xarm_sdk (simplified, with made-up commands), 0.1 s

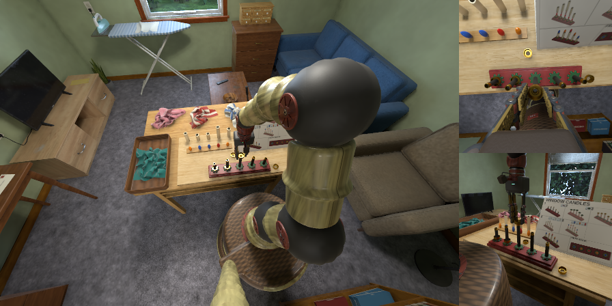R 392 -95 201, 0 0 -100, -34 -94 0, 34. Camera 35 160 926, 46 -24 -85, -45 -89 0
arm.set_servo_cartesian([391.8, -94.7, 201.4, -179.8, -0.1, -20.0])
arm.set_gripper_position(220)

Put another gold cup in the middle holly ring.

arm.set_servo_cartesian([392.7, -94.3, 196.1, -179.8, -0.1, -20.0])
arm.set_gripper_position(154)
